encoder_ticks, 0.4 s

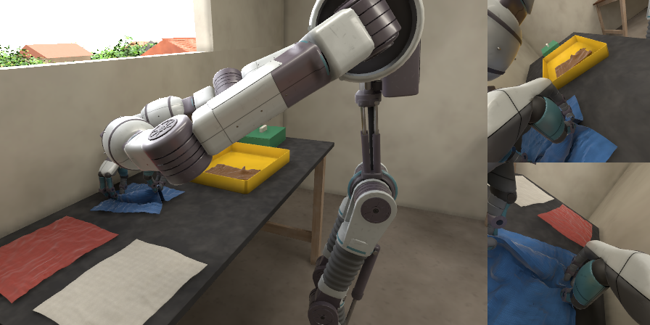R joints 70 -5 -47 13 79 -62 -79, 842 66 21, -1 0 -100, 19 98 0, 14, tips 22 35 153, 30 72 154, 6 68 155. L joints 62 32 -69 77 97 -69 -71, 663 62 69, 0 -1 -100, 23 97 -1, 0, tips 23 -45 151, 29 -65 153, 7 -58 153. Torso joints 570. Base. Camera 23 1040 565, 28 -90 -35, -96 -29 -3
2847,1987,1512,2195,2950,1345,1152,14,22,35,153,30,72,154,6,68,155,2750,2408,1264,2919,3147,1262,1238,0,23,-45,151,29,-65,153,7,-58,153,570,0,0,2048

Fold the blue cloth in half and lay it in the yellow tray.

2851,1982,1513,2181,2950,1347,1145,0,24,60,146,29,56,148,6,59,152,2750,2408,1264,2919,3147,1262,1238,0,23,-60,146,29,-55,148,7,-53,150,570,0,0,2048
